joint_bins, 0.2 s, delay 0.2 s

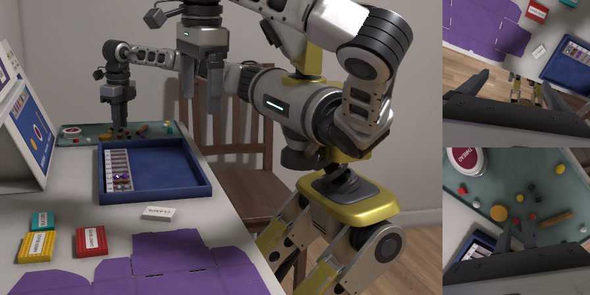R joints 101 79 -87 104 -85 102 -107, 386 -405 48, 0 0 -100, -73 -68 0, 22. L joints 144 41 -109 91 -49 108 -130, 378 205 263, 0 0 -100, 0 -100 0, 110. Torso joints 227. Base. Camera 674 960 456, -39 -86 -33, -92 40 2

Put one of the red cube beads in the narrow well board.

122 130 125 132 125 120 138 43 128 128 128 128 128 128 128 255 128 128 128 128
